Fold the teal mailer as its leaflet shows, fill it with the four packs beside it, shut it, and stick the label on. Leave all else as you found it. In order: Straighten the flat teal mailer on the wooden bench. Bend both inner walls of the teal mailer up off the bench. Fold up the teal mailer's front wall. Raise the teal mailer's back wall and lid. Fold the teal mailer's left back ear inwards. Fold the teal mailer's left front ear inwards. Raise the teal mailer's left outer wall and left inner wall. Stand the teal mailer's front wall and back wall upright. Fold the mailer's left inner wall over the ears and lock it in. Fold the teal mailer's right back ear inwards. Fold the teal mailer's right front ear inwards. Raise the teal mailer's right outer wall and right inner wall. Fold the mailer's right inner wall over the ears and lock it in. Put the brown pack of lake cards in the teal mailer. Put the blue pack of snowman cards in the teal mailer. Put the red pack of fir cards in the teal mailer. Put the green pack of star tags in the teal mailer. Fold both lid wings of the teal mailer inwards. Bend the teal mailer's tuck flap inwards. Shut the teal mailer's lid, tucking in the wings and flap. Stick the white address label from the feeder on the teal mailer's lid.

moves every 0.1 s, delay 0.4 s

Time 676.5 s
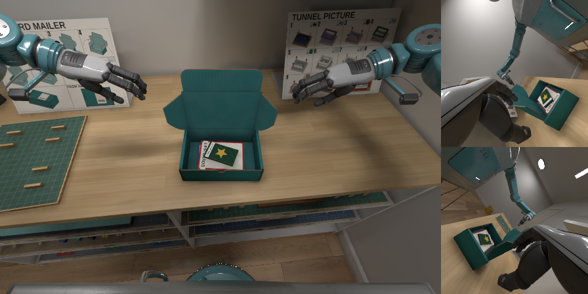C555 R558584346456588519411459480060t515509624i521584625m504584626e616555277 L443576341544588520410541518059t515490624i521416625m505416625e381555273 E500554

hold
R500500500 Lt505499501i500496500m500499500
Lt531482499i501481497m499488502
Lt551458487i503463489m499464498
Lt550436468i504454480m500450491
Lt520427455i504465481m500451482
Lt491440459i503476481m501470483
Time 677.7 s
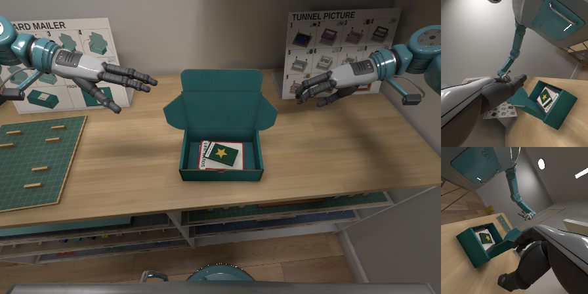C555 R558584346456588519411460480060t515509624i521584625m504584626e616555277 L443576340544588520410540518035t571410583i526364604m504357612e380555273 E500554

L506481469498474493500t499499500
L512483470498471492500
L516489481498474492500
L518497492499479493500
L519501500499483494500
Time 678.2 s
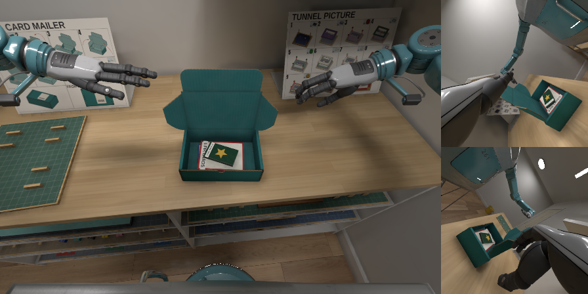C555 R558584346456588519411460480060t515509624i521584625m504584626e616555277 L443575338544587522410542512030t556397574i527357597m504347603e375553265 E500554

L519502503499485495500
L518502503499486495500
L518503504499488496500
L518503504499489496500
L518504505499488496500
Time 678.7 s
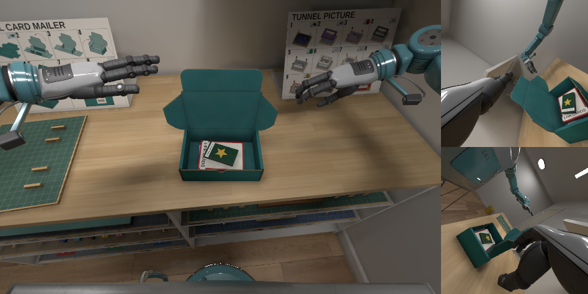C555 R558584346456588519411460480060t515509624i521584625m504584626e616555277 L451569329540583540421553468029t556396574i527357597m504347602e367545249 E500554

L518503507500487496500e512532515
Re501496500 L526506510500481495500e526553524
L534508513499474493500e545569535
L539507514499471491500
L542507513499473492500
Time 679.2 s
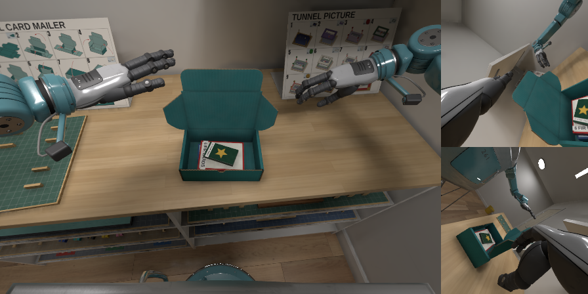C555 R558584346456588519411460480060t515509624i521584625m504584626e616555277 L461571331536581547435557451029t556396574i527357597m504347602e369550254 E500554

L543507510499483495500
L545508507500493499500
L545509506e546512518
L543509505e540507515
L529505503
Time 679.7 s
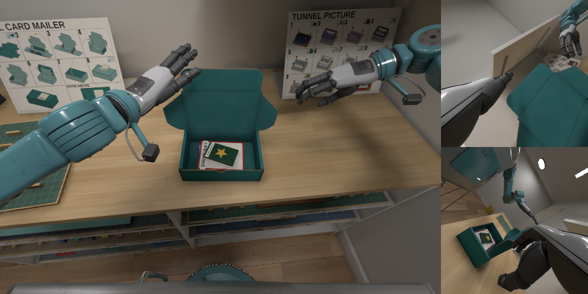C555 R558584346456588519411460480060t515509624i521584625m504584626e616554277 L476574337525578557464562430029t556396574i527357597m504347602e394581271 E500554

L511502501
hold
hold
L500506500
L501511500
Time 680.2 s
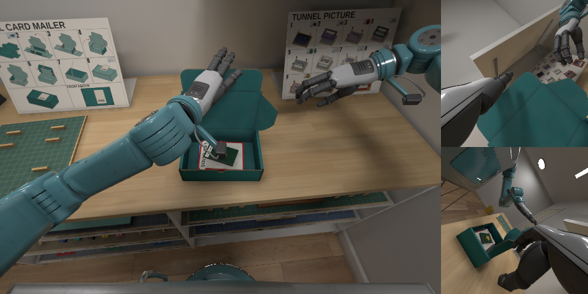C555 R558584346456588519411460480060t515509624i521584625m504584626e616554277 L499578341521578559474563427029t556396574i527357597m504347602e418589280 E500554

L501513499
L501510497
L501507493
L500503489
L500503485499500500500
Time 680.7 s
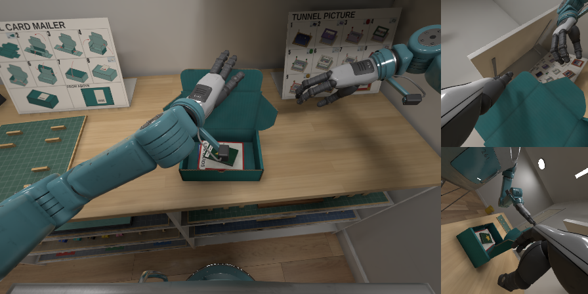C555 R558584346456588519411460480060t515509624i521584625m504584626e616554277 L499580341521578559474563427029t556396574i527357597m504347602e418590279 E500554

L500506482
L500510480
L499516480499500501500e495507488
L498522483i500503504
L497528487
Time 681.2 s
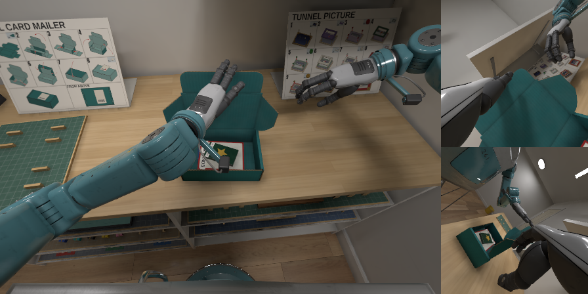C555 R558584346456588519411460480060t515509624i521584625m504584626e616554277 L500583336521578559474563427030t556396574i527356596m504347602e417592276 E500554

L495533492i500505506m500504505
L493536497m499505507
L492539503i499509512m498508511
L494531506i498509512m497507509
L497525505i498507509m498507508e496500495
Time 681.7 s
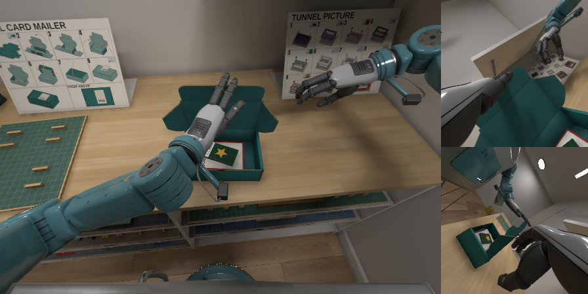C555 R558584346456588519411460480060t515509624i521584625m504584626e616554278 L499588327522576561474565429036t556396574i528350587m505340593e415597269 E500554

L498523506i497507509m498507508e498500498
L498522510i497508508e499500499
L499518509m498508509
L499505495i499505504m498510511
L500490481498499500500i500497498
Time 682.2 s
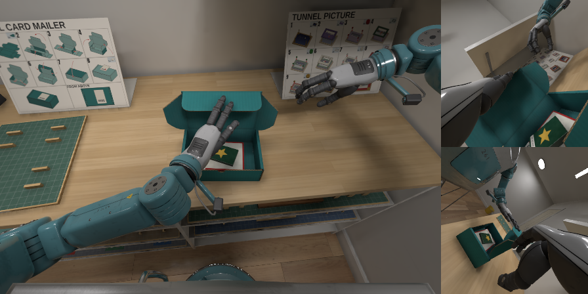C555 R558584346456588519411460480060t515509624i521584625m504584626e616554277 L497602326521577560473564428031t556396574i529356596m505345599e411599262 E500554

L501476482i501494495m499508508
R500500501499501500500 L503467491499500500500i501494493m499505505e508497513
R497501505497506500500 L504459503i501497496e511492524
R494501508494512499500 L500455511499501500500m500503503e509486529
R493501509493515498500 L482463514497506502500m501495495e483476524
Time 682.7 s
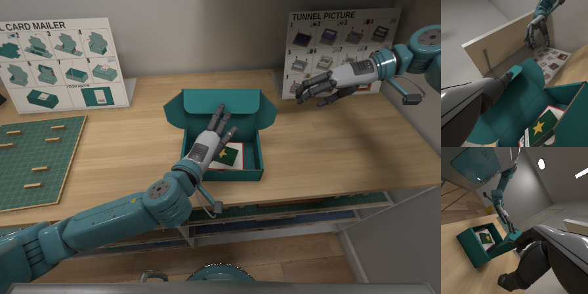C555 R558584346456588519411460480060t515509624i521584625m504584626e616554277 L497605325521578559473563427025t556396574i526363604m504349605e410600260 E500554

R492501508493515498500 L462475514494510504500i500499499m501493493e452464513
R490501507493515498500 L450483512493512504500m501493493e436455499
R490501506493515498500 L449486510493513504500e434450488
R490501503493515499500 L449489508493513504500m501499498e438446479
R489500502493515499500 L449491507493513504500e446443473
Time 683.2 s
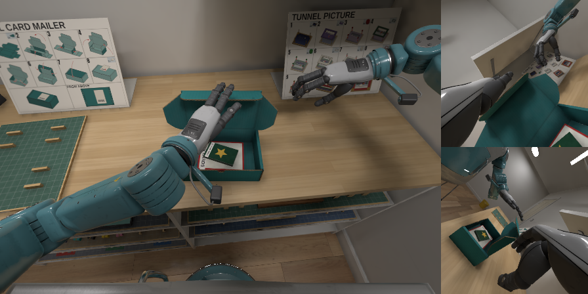C555 R557584348459589519409460493060t515509624i521584625m504584626e617554277 L497587325522579558472562427025t556396574i527357597m503355610e411594270 E500554

R488500501492515498500 L448491507493513503500
R488500501492515498500 L448491507493512503500
R488500501493514499500 L449492508493512504500
R489500500494514499500 L454494511493512504500
R492500500495509499500 L475503522493512503500
